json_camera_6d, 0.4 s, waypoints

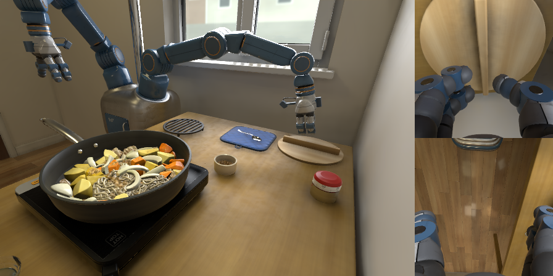R -533 -221 719, -2 91 42, 85 23 -47, 115, tips 0 -72 116, 15 70 117, -15 70 117. L 357 -39 742, 22 94 27, 56 -35 75, 23, tips 0 22 114, 15 -23 116, -15 -23 116. Camera 353, 2 -91 -42
{"right": {"position": [-0.533, -0.221, 0.719], "rotation": [0.527, -0.345, 0.776, 0.849, 0.233, -0.473], "gripper": 0.115, "thumb": [0.000, -0.072, 0.116], "index": [0.015, 0.070, 0.117], "middle": [-0.015, 0.070, 0.117]}, "left": {"position": [0.357, -0.039, 0.742], "rotation": [-0.799, 0.017, 0.601, 0.558, -0.351, 0.752], "gripper": 0.023, "thumb": [0.000, 0.022, 0.114], "index": [0.015, -0.023, 0.116], "middle": [-0.015, -0.023, 0.116]}}

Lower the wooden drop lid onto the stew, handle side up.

{"right": {"position": [-0.533, -0.220, 0.719], "rotation": [0.527, -0.345, 0.776, 0.849, 0.233, -0.473], "gripper": 0.115, "thumb": [0.000, -0.072, 0.116], "index": [0.015, 0.070, 0.117], "middle": [-0.015, 0.070, 0.117]}, "left": {"position": [0.368, 0.007, 0.757], "rotation": [-0.795, 0.022, 0.606, 0.561, -0.354, 0.748], "gripper": 0.028, "thumb": [0.000, 0.026, 0.116], "index": [0.015, -0.025, 0.118], "middle": [-0.015, -0.024, 0.117]}}
